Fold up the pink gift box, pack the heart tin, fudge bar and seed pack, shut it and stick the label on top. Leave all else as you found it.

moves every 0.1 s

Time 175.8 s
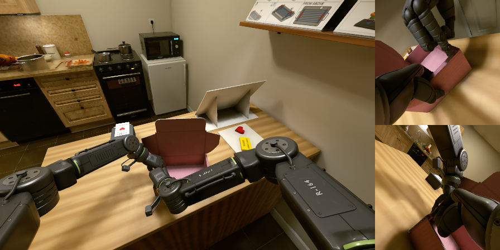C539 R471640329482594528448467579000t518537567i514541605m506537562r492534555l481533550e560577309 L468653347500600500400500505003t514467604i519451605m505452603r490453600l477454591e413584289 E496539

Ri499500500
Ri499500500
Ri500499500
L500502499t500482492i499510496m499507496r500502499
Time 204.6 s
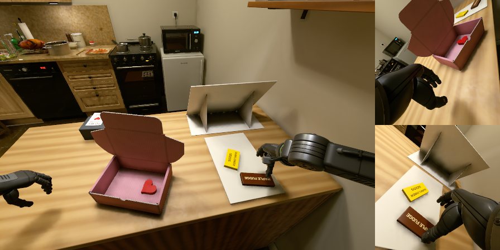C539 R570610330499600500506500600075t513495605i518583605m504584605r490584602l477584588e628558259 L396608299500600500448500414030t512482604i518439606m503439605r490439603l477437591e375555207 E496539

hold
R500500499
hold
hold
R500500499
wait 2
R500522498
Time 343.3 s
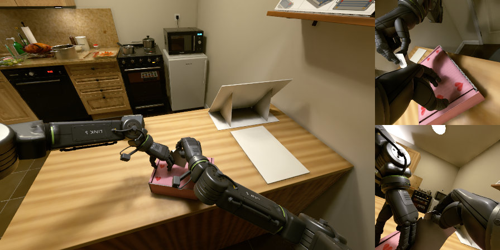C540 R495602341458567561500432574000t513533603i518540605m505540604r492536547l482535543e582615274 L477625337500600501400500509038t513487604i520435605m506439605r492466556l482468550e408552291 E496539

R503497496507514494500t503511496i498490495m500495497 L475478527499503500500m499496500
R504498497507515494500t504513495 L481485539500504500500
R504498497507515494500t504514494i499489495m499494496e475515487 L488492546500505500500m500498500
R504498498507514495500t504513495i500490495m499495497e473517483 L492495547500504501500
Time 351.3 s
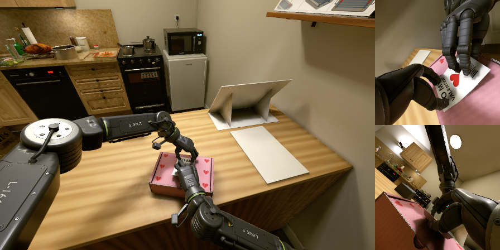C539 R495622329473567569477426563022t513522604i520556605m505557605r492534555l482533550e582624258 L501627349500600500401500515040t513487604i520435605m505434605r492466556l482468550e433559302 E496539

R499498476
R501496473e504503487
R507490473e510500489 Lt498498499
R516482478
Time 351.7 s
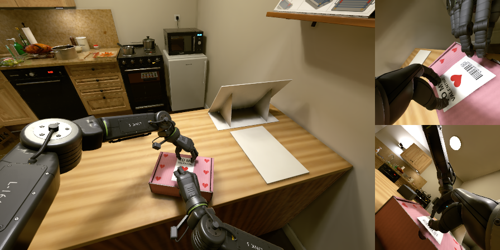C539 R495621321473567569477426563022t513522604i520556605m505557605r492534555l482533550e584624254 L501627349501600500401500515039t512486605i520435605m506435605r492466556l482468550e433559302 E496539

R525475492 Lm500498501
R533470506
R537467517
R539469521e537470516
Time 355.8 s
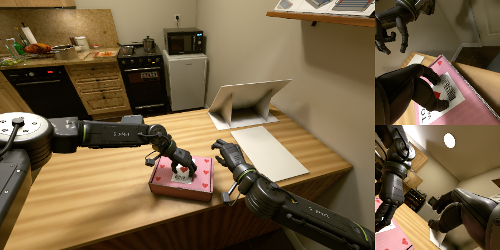C540 R528601334473567569477426563022t513522604i520556605m505557605r492534555l482533550e613600258 L498628331500600501401500515043t512490604i520434605m505434605r492467556l482467550e421553298 E496539

L495503476t502499500
L491502482t502498500
L486502490m501499501
L482502497t501498500
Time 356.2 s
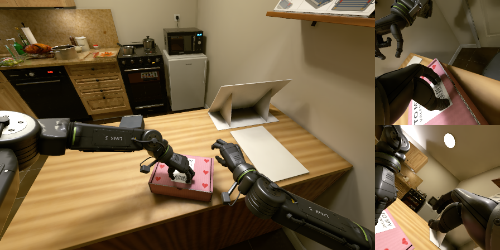C539 R528601335473567569477426563022t513522604i520556605m505557605r492534555l482533550e613600258 L495628326501600501401500515042t514488605i520434605m506431605r492467556l482467550e417551297 E496539

L481502501t499499500m501501501
L485502507m500503501
L492502514m500505501
L498502520m499507500
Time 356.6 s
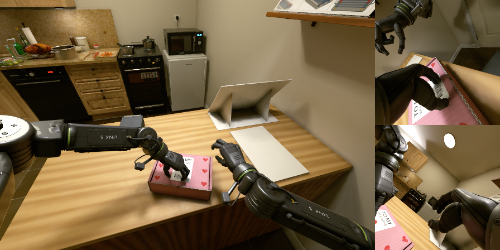C539 R528601335473567569477426563022t513522604i520556605m505557605r492534555l482533550e613600258 L491628329501600500401501515041t513487605i520434605m507432606r492467556l482467550e415552296 E496539

L501502523m499506500
L503502523m499504500
L503502523m499502500
L503501522m499500500
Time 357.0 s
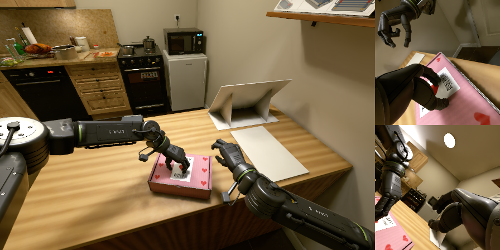C539 R528601335473567569477426563022t513522604i520556605m505557605r492534555l482533550e613600258 L493628337501600500401501515038t513487605i520434605m506438605r492467556l482467550e419555298 E496539

L502501523
L502501523t499500500m499498501
L502501522m499497501
L503501523m499496501
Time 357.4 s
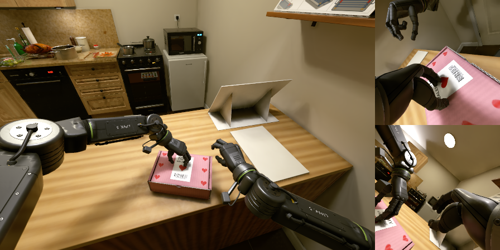C539 R528601335473567569477426563022t513522604i520556605m505557605r492534555l482533550e613600258 L494628345501600500401501515039t513487605i520434605m505437605r492467556l482467550e424557300 E496539

L503502522
L502502516m499496502
hold
L499502503t499499500
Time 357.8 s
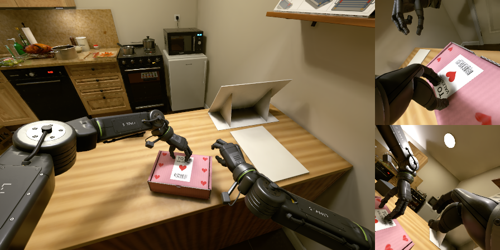C539 R528601335473567569477426563022t513522604i520556605m505557605r492534555l482533550e613600258 L494627350501600500401501515039t512487605i520434605m505436605r492467556l482467550e429560301 E496539

Lm500496502
hold
Rt500498500i500503500m500503500 Lt500502500i500499500m500495501
Rt500492500i500509500m500508500 L498496500t500507500i500494500m500488501
Rt500487500i500514500m500513500 L497487500m500487501
Rt500487500i500512500m500512500 L486477501i500495500m500488500
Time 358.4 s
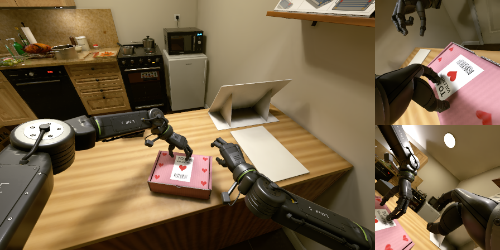C540 R528601334473567569477426563041t513513604i520567605m505567605r492534555l482533550e613600257 L494625350500600500401500515053t512492605i520429605m505424606r492467556l482467550e429559301 E496539

R500499498 L472471502m500500499
R509498497t500496500i500503500 L460469502m500504499
R520496497 L455468503m500505500
R530495498 L451470502
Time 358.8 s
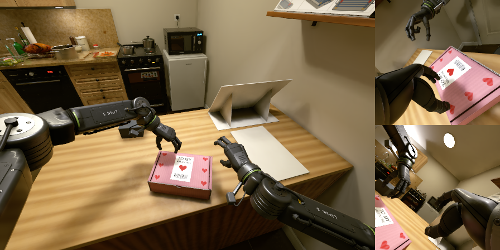C540 R532601334473567569477426563052t513506604i520572605m505572605r492534555l482533550e616597256 L481614352500600500401500515053t512493604i520428605m505427605r492467556l482467550e421553298 E496539

R535495498 L448474501
R536495498 L445478499
R535495497 L443480498
R524496498 L442480498
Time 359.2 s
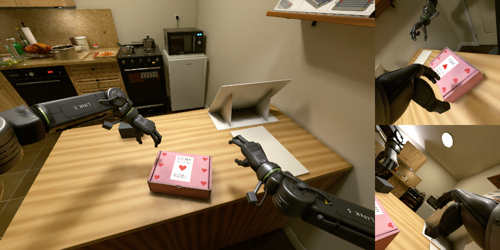C540 R545599334473567569477426563052t513506604i520572605m505572605r492534555l482533550e625584249 L461607352500600500401500515053t512493604i520428605m505428605r492467556l482467550e410549293 E496539

R513498498 L443480498
L458485498
L477492499
hold
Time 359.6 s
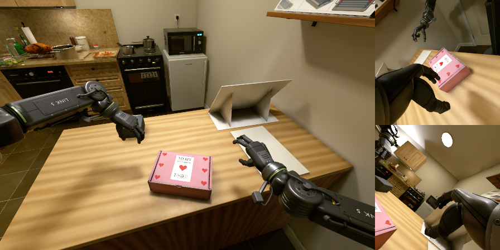C540 R547599334473567569477426563052t513506604i520572605m505572605r492534555l482533550e627580247 L449602352501600500401500515053t512493604i520428605m505428605r492467556l482467550e404548288 E496539

L499499499
hold
hold
R499499499
hold
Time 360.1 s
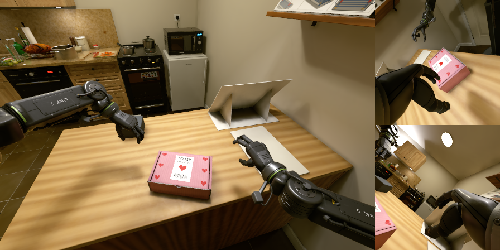C540 R547599334473567569477426563052t513506604i520572605m505572605r492534555l482533550e627580247 L448602352500600500401500515053t512493604i520428605m505428605r492467556l482467550e404548288 E496539

hold
hold
hold
hold
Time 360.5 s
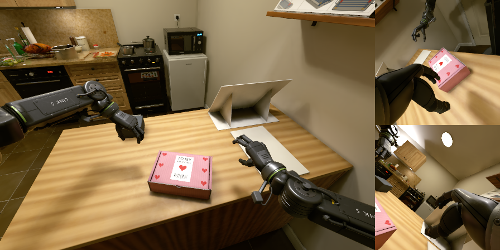C540 R546599334473567569477426563052t513506604i520572605m505572605r492534555l482533550e626580247 L448602352500600500401500515053t512493604i520428605m505428605r492467556l482467550e404548288 E496539

hold
hold
hold
hold
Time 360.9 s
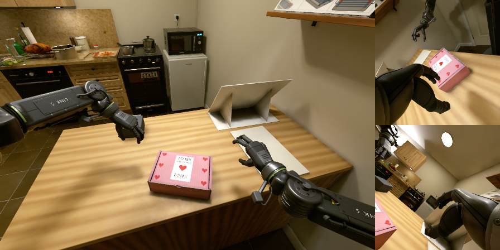C540 R546599334473567569477426563052t513506604i520572605m505572605r492534555l482533550e627580247 L448602352500600500401500515053t512493604i520428605m505428605r492467556l482467550e404548288 E496539

done
